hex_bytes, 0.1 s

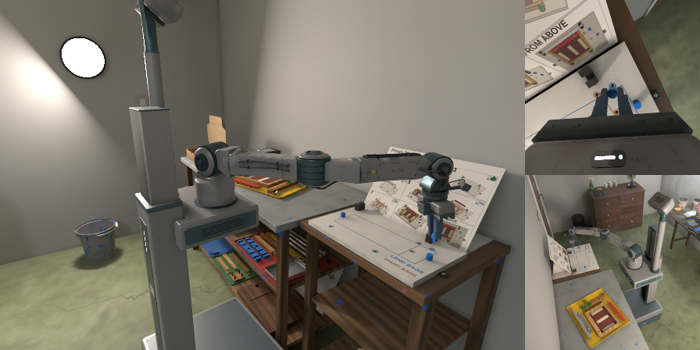R 537 447 824, 16 99 1, 9 0 -100, 16. Base. Camera 522, 0 29 96, 100 1 0

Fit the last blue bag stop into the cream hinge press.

7F5803841800800800FEF800800800
